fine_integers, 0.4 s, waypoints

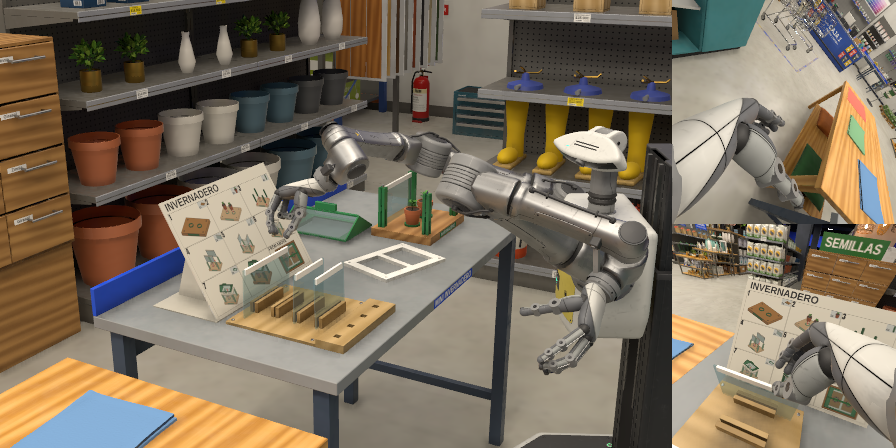R 810 65 181, 29 36 -89, 90 -43 12, 20, tips 16 33 134, 25 69 135, 7 68 135, -11 44 71. L 283 547 156, 93 3 -36, 19 -88 43, 104, tips 9 10 133, 25 -112 135, 6 -113 135, -11 -113 131. Base. Camera 545 2024 865, 6 -94 -32, -100 -7 -1
80956,6513,18062,-24477,-15873,-6732,1968,1560,3263,13415,2537,6868,13529,656,6834,13537,-1099,4355,7086,28282,54666,15601,23238,6005,16091,10370,877,990,13310,2492,-11246,13485,648,-11254,13531,-1139,-11319,13131,0,0,0

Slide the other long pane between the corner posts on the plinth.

82443,9013,16493,-24461,-15867,-6911,1995,1562,3270,13415,2582,6900,13602,653,6828,13540,-1100,4351,7010,28273,54601,15644,23240,5976,16104,10370,878,987,13311,2493,-11249,13484,648,-11251,13532,-1139,-11318,13131,-10,15,4
